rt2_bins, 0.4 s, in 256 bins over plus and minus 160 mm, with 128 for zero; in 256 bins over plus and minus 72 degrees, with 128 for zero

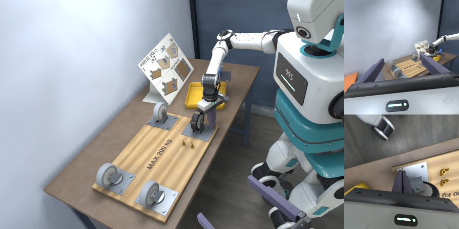R 373 -229 48, 1 0 -100, 85 53 1, 3. L 461 406 427, 46 -89 -7, -89 -46 3, 128. Base. Camera 536 686 919, 2 -77 -64, -98 10 -15

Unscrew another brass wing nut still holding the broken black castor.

0 128 128 129 128 128 128 230 128 128 128 128 128 128 0 128 128 128
